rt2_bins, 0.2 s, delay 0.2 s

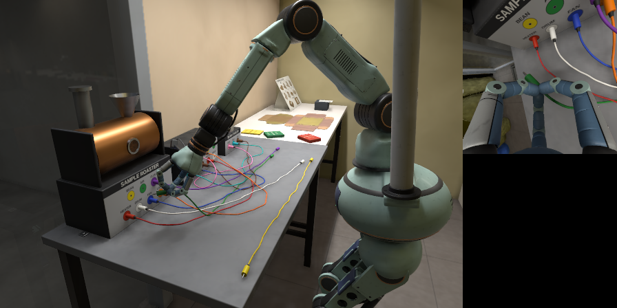R 515 387 131, 47 35 -81, -61 -52 -59, 2, tips 0 -9 130, 8 2 133, -9 2 133. Base. Camera 4 1033 534, 40 -85 -34, -91 -42 -1

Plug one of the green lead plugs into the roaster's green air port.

0 141 118 122 130 128 99 255 128 128 128 128 128 128 128 128 128 128 128 128
